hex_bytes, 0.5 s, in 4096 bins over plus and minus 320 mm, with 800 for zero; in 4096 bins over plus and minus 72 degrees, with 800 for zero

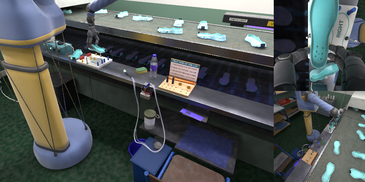R -439 661 1844, 0 100 -1, -51 -1 -86, 55, tips 0 -39 176, 15 38 178, -15 39 178. Base. Camera 1562, 0 55 83, 100 -1 0

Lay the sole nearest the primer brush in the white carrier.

7DC8018B08017FC80ABCE800800800800800800800800800800800800
